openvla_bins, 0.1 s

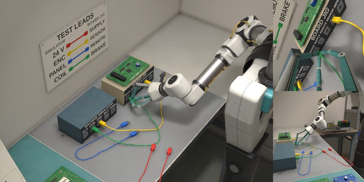R -16 32 2011, -62 18 76, 50 84 20, 7, tips 0 -2 197, 11 8 199, -11 9 199. Base. Camera 1407, 1 -75 -66

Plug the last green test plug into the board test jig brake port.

130 129 127 128 128 128 26 128 128 128 128 128 128 128 128 128 128 128 128
